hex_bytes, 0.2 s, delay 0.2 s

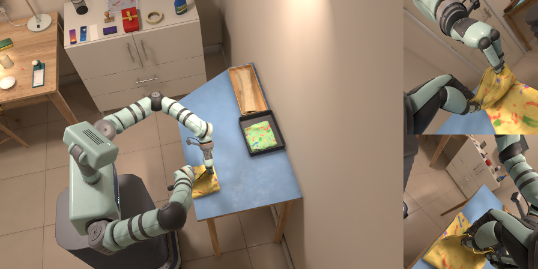R -179 1515 697, 19 98 -9, -13 11 98, 0, tips 12 30 105, 17 42 105, 3 42 107. L -95 1519 730, 8 97 -21, -19 22 96, 0, tips 13 -31 106, 17 -42 105, 4 -40 107. Base. Camera 1616, -7 85 52, 100 9 0

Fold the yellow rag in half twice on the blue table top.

81C8FF8439207ED7CFFF88008008008008008008008008007FA8C282F8F17FC7F8FFF800800800800800800800800800800800800
